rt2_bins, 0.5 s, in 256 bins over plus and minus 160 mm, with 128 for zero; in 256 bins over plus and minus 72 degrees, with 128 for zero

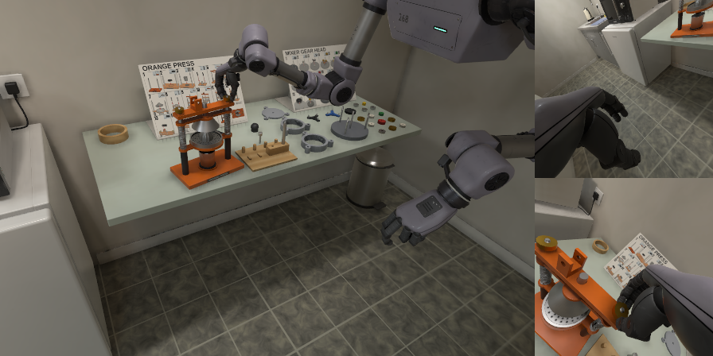R 447 -387 1044, 0 0 -100, 48 -88 0, 17, tips 9 28 123, 22 61 125, 5 60 125, -12 42 56, -27 38 52. L 200 255 947, -14 -15 -98, -99 10 12, 59, tips 15 -9 124, 24 -84 125, 5 -84 126, -11 -40 66, -27 -37 60. Base. Camera 713 650 1479, -31 -75 -58, -94 35 6

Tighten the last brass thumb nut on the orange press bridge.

0 128 128 128 128 128 107 248 131 128 128 128 128 128 128 128 128 128 129 128 128 129 127 128 128 128 128 128 128 97 128 128 128 128 128 128 128 128 128 128 128 128 128 128 128 128 128 128
